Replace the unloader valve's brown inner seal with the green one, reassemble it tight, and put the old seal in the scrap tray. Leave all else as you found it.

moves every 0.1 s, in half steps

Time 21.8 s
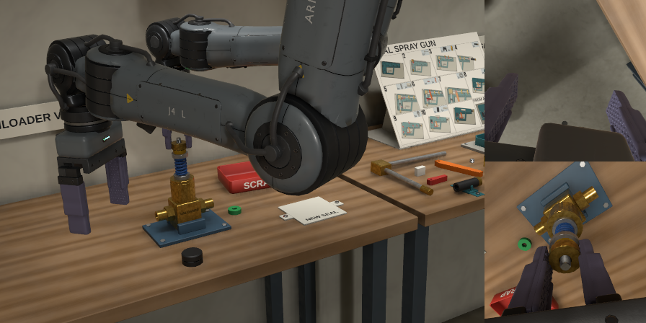C519 R462592556499600505401500485030e545539515 L444586457500600500535500594094e512541398

R501500502500386500500
R501500502500386500500
R501500502500384500500
R501500502500384500500
R501500502500384500500
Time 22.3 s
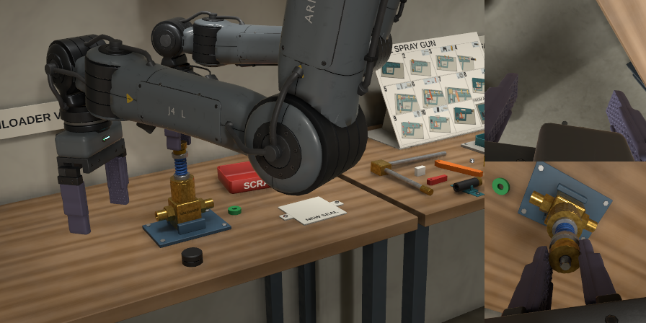C519 R462592556495600502467500406030e544539512 L444586457500600500535500594094e512541398

R501500502498384501500
R501500502498386501500e471490506
R501500502500386500500
R501500502500384500500
R501500502500384500500
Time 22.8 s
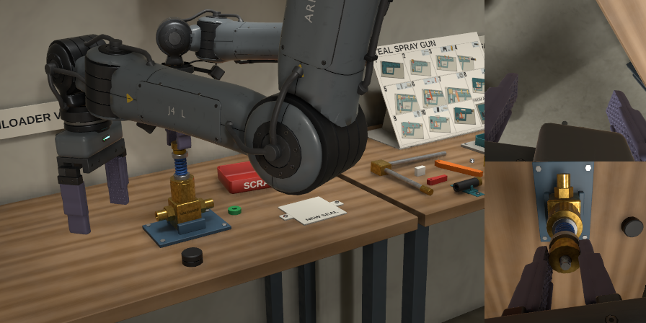C519 R462592556496600496568500426030e537537514 L444586457500600500535500594094e512541398

R501500502500384500500
R501500502500384500500
R500500503500386500500e477486520
R500500503500386500500e488492510
R500500503500384500500e495496507
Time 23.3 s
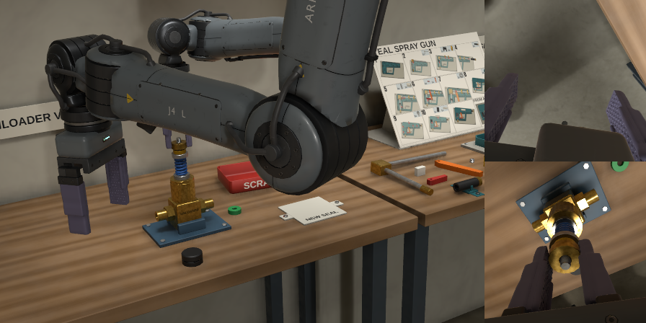C519 R462592556501600495597500525030e531533518 L444586457500600500535500594094e512541398

R501500502500384500500e495496507
R501500502500388500500e500498506
R500500503500408500500
R500500503500434500513e503500503
R500500503500464500500
